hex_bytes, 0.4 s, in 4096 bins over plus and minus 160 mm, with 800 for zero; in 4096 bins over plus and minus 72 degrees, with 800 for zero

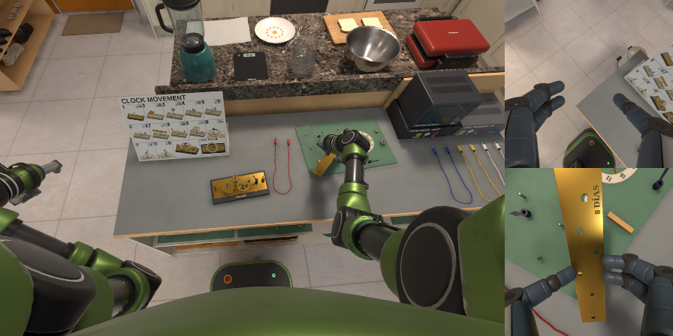R 346 921 521, 22 96 16, 76 -7 -65, 30, tips 0 -23 128, 12 24 131, -12 24 131. L -559 587 253, -41 84 36, 66 0 75, 67, tips 0 43 145, 12 -41 147, -12 -41 147. Base. Camera 1002, 0 90 44, 100 0 0

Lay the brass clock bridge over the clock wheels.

7825C976883191C471E00800800800800800800800800800800800800800800800791800800800800800800800800800800800800
